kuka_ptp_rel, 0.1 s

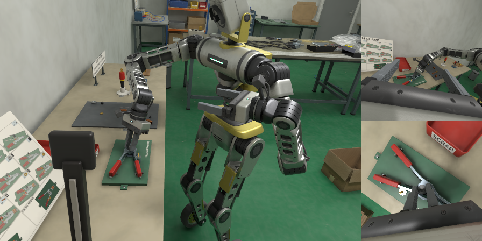R joints 71 28 -91 101 -126 74 63, 469 -54 47, 33 9 -94, 26 -96 0, 21. L joints 3 33 40 129 -63 84 -30, 332 241 346, 41 -91 -7, -91 -41 2, 110. Torso joints 463. Base. Camera 802 755 648, -51 -72 -48, -83 55 6

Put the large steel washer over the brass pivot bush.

R: PTP_REL {A1 -0.20, A2 -0.03, A3 -0.12, A4 -0.15, A5 -0.22, A6 -0.21, A7 0.01}
R: GRIP(0.4)
